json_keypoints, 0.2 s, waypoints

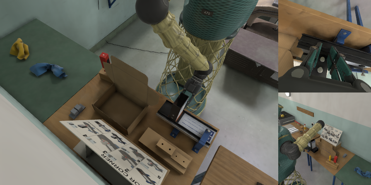R 553 90 94, 70 -9 -71, 11 99 -1, 28. Base. Camera 1102 125 988, -46 -27 -84, -51 86 0
{"arm": {"points": [468.9, 100.0, 178.7, 550.1, 65.8, 93.7, 555.6, 113.7, 93.4]}, "base": [0.0, 0.0, 0.000]}

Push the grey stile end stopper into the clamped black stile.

{"arm": {"points": [467.1, 100.3, 181.0, 548.2, 65.9, 96.1, 553.9, 113.9, 95.8]}, "base": [-0.1, 0.0, 0.000]}
